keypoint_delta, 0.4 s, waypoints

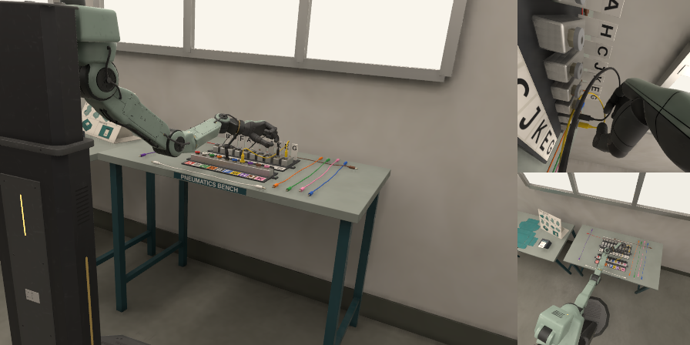R 107 438 1800, 86 37 -35, 44 -19 88, 12, tips 23 34 129, 23 78 131, 8 53 93, -13 48 79. Base. Camera 1400, 2 31 95, 100 -7 0

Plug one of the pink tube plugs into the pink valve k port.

R493429504502500503498502495t500500500i500500500m500499497r500499500 B500500500
